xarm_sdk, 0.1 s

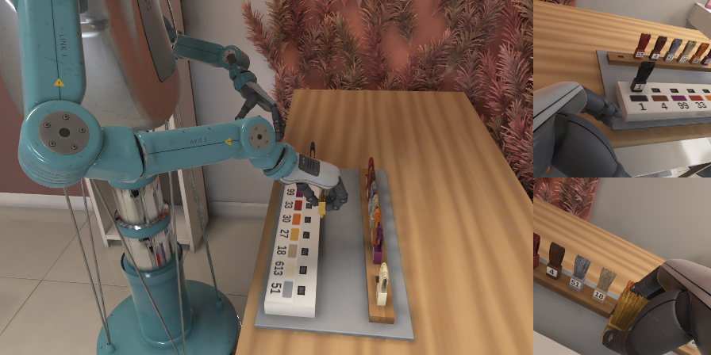R 432 -282 115, 15 32 -94, 97 -22 8, 9, tips 15 36 124, 20 59 125, 4 60 124. L 316 66 98, -27 -75 -60, -95 13 27, 96, tips 15 12 123, 21 -106 124, 4 -106 125. Base. Camera 309 -988 620, 2 85 -53, 100 -5 -3
right.set_servo_cartesian([431.5, -281.6, 114.7, 175.3, -19.9, 78.8])
right.set_gripper_position(77)
right.move_thumb(15.1, 35.9, 123.7)
right.move_index(20.3, 59.0, 125.2)
right.move_middle(3.8, 60.1, 124.3)
left.set_servo_cartesian([315.9, 66.0, 98.3, 156.0, -48.7, -79.2])
left.set_gripper_position(850)
left.move_thumb(15.1, 11.9, 123.1)
left.move_index(21.2, -105.6, 124.3)
left.move_middle(4.1, -106.1, 125.3)
base.move(0.0, 0.0, 0.0)

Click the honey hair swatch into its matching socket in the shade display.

right.set_servo_cartesian([407.1, -285.2, 91.8, 175.5, -19.8, 78.7])
right.set_gripper_position(0)
right.move_thumb(17.4, 56.8, 115.2)
right.move_index(20.2, 45.2, 119.1)
right.move_middle(4.2, 54.6, 122.0)
left.set_servo_cartesian([315.8, 66.0, 98.2, 156.0, -48.7, -79.2])
base.move(-0.1, 0.1, 0.0)
